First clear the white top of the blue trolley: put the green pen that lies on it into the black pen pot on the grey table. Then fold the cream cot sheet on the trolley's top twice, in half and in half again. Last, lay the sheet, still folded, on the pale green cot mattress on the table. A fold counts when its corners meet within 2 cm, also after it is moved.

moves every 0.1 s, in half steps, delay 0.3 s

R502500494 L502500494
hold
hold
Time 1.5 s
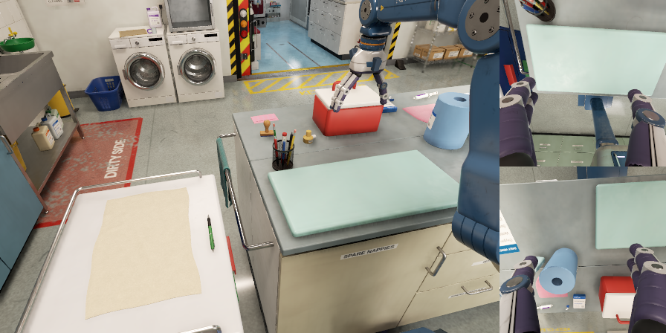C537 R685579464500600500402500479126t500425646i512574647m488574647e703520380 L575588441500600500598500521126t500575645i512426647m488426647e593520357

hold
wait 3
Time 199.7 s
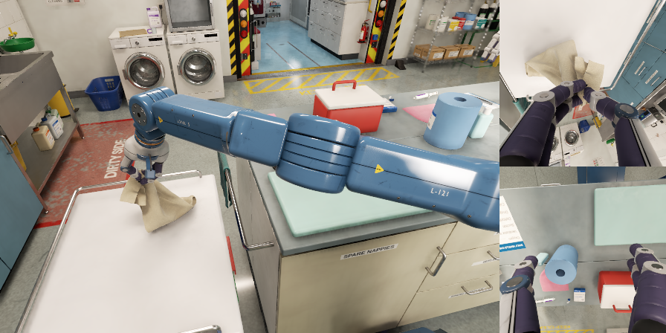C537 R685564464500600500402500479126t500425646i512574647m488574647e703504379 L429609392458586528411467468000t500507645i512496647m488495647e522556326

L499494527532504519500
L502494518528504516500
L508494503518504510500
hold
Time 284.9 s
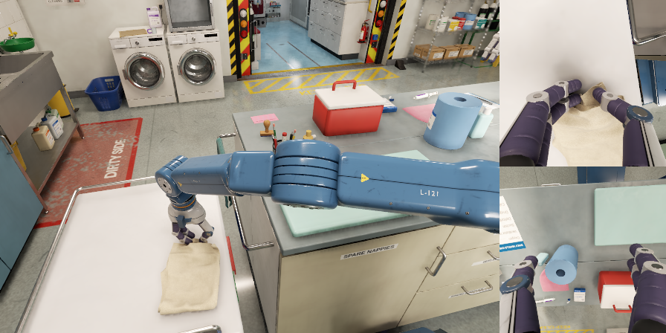C537 R685564464500600500402500479126t500425646i512574647m488574647e703504379 L457656380500600509598501483015t500523645i512490647m488491646e519567329

hold
hold
hold
hold
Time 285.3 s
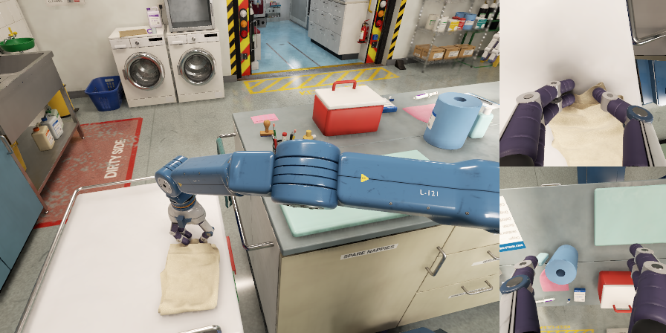C537 R685564464500600500402500479126t500425646i512574647m488574647e703504379 L457657380500600509598501483026t500523645i512479647m488480646e519567329

hold
L513484487495498503500
L513474487490494505500
L510476484492482506500
L511484480497472503500
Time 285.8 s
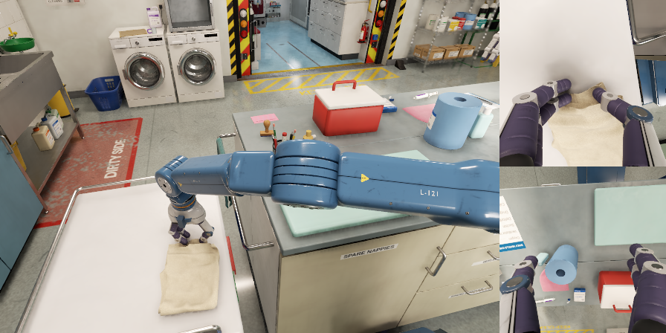C537 R685564464500600500402500479126t500425646i512574647m488574647e703504379 L457656380500600508599501483030t500523645i512476647m488476646e519567329

L512490479499480502500
L510490482500492500500
hold
hold
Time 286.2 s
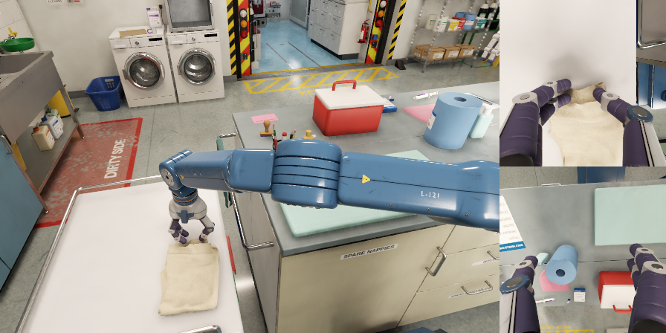C537 R685564464500600500402500479126t500425646i512574647m488574647e703504379 L457654380497600503600503496030t500523645i512476647m488476647e520566328

hold
hold
L515494482500492500500
L517498480503486499500
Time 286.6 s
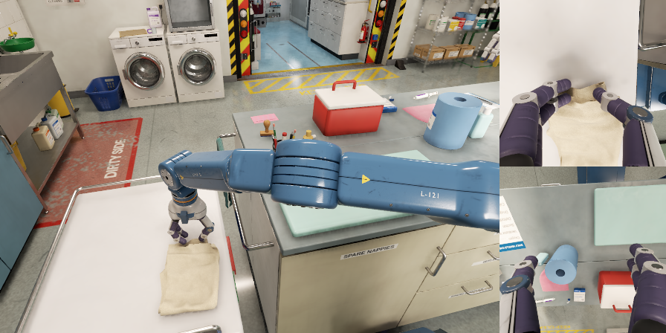C537 R685564464500600500402500479126t500425646i512574647m488574647e703504379 L456654380497600503600503497030t500523645i512476647m488476647e520566328

L515502480506488500500
L515502480510492501500
L515498482508498501500
hold
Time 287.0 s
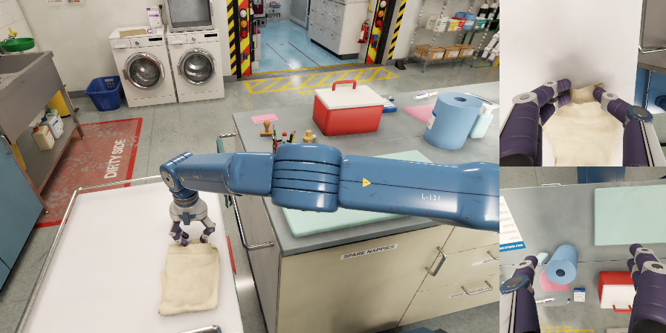C537 R685564464500600500402500479126t500425646i512574647m488574647e703504379 L457655379497600504600503504030t500523645i512476647m488476647e519567327

hold
hold
Li500488500m500487501
hold
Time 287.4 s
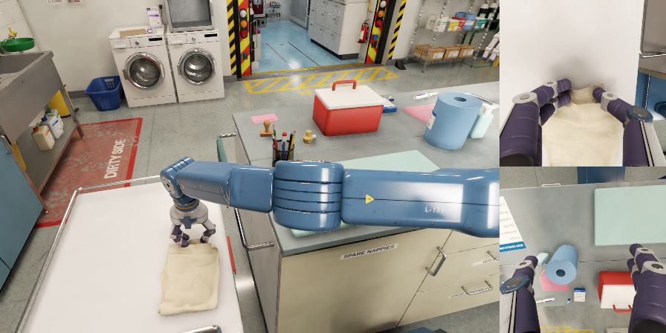C537 R685564464500600500402500479126t500425646i512574647m488574647e703504379 L457656379496600509600503505030t500523645i512476647m488476646e519570322

Li500488500
Lm500492500
hold
hold
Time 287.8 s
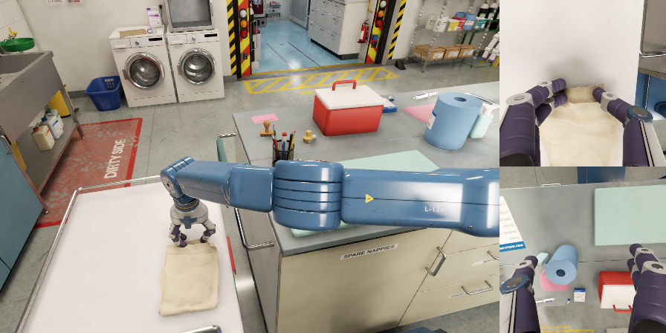C537 R685564464500600500402500479126t500425646i512574647m488574647e703504379 L457656379497600509600503505038t500523645i512467647m488468646e519570322

hold
hold
hold
Li500487500m500486501
hold
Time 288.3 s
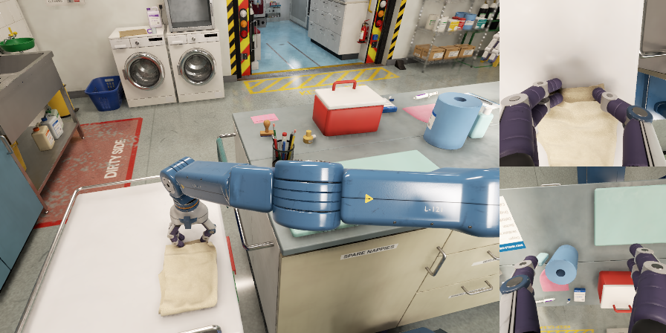C537 R685564464500600500402500479126t500425646i512574647m488574647e703504379 L457656379497600509600503505042t500522645i512462647m488463646e519570322

hold
hold
hold
hold
hold
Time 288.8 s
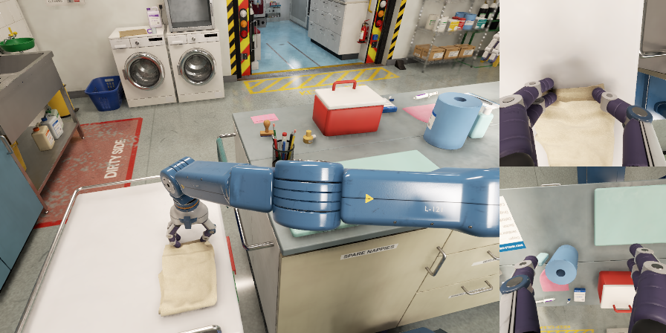C537 R685564464500600500402500479126t500425646i512574647m488574647e703504379 L457656379497600509600503505053t500522645i512451647m488453647e519570322

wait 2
L513486481
L513478481
L513472481500500500500
L513466479498498499500
L508458475493492496500
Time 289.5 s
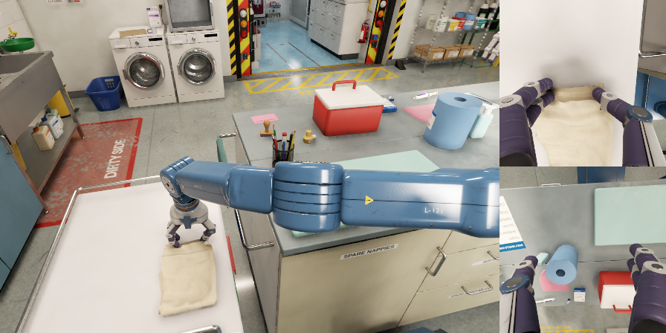C537 R685564464500600500402500479126t500425646i512574647m488574647e703504379 L457656379497600508600503505055t500523645i512450647m488450647e519570322

L501454473487486494500m500499499
L493460470489484494500
L486470466493484496500
L482474460496484499500
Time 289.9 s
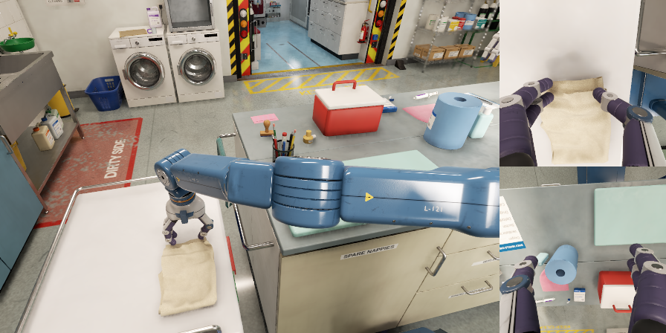C537 R685564464500600500402500479126t500425646i512574647m488574647e703504379 L456650378499600505600500509056t500523645i512450647m488450647e519568322

L483476463500486500500
L493482470
hold
L513492487
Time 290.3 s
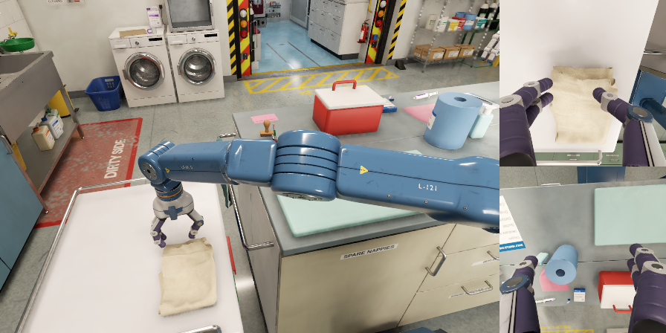C537 R685564464500600500402500479126t500425646i512574647m488574647e703504379 L451645373502600500598498521057t500523645i512450647m488449646e520565331

hold
L514492490497500501500
L519492500492510504500
L525492513487520508500
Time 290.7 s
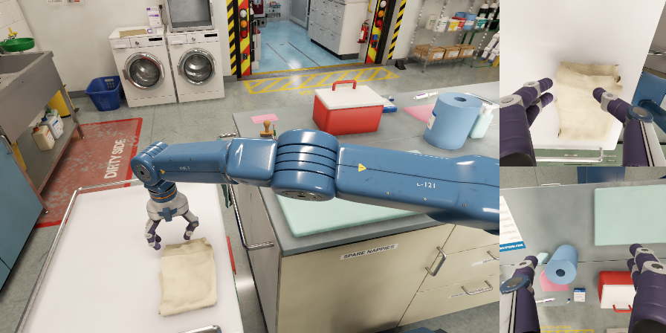C537 R685564464500600500402500479126t500425646i512574647m488574647e703504379 L449645371502600501597498523057t500523645i512450647m488449646e520566333

L526492522484526509500
L526492522484526509500
L526494522482528511500
L525494521482528511500
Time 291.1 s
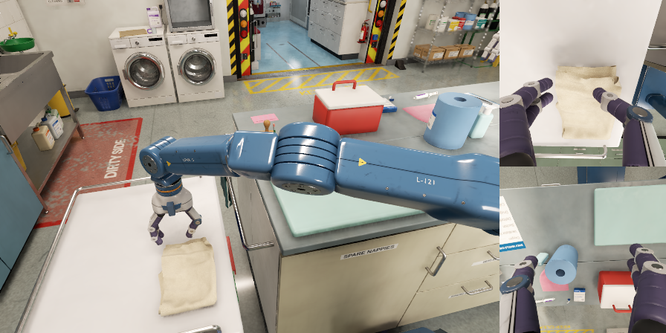C537 R685564464500600500402500479126t500425646i512574647m488574647e703504379 L451645375498600494599503513057t500523645i512450647m488449646e521565335

L523496520482528509500
L523496518482526509500
L523500518480526508500
L522504516477524507500
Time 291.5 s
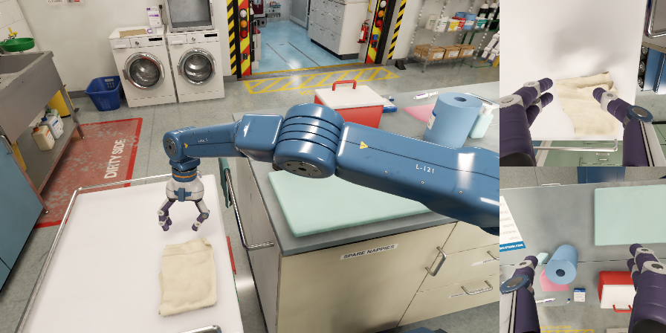C537 R685564464500600500402500479126t500425646i512574647m488574647e703504379 L454645382489598482599510491057t500523645i512450647m488449646e523561342

L522508516475524504500
L522510516475522504500
L522512516475522504500
L520512515475522504500
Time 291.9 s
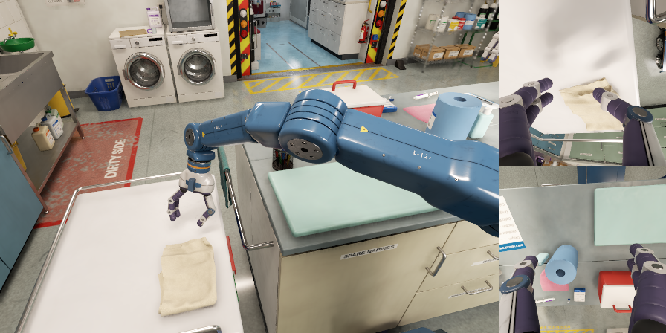C537 R685564464500600500402500479126t500425646i512574647m488574647e703504379 L457647389478592468594511467057t500523645i512450647m488449646e527560355

L521510513475522504500
L521510513475522506500
L521510512475522504500
L520510509480518504500
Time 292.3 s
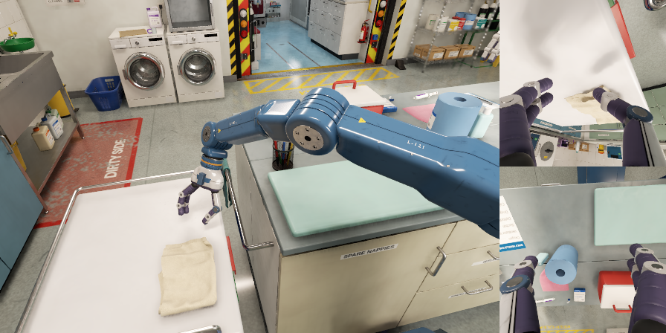C537 R685564464500600500402500479126t500425646i512574647m488574647e703504379 L460650395471586458588506452057t500523645i512450647m488449646e531563364

L515502499488510504500
hold
hold
L504492482
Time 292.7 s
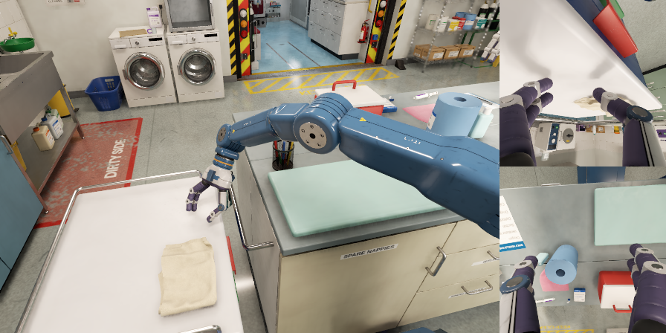C537 R685564464500600500402500479126t500425646i512574647m488574647e703504379 L462654400462578450579499439057t500523645i512450647m488449646e536569374

hold
hold
hold
hold
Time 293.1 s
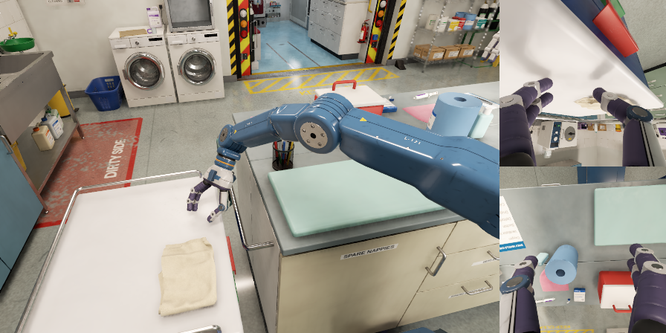C537 R685564464500600500402500479126t500425646i512574647m488574647e703504379 L462654400461577449579499438057t500523645i512450647m488449646e537569374

L504490482
hold
L503490484
hold
hold
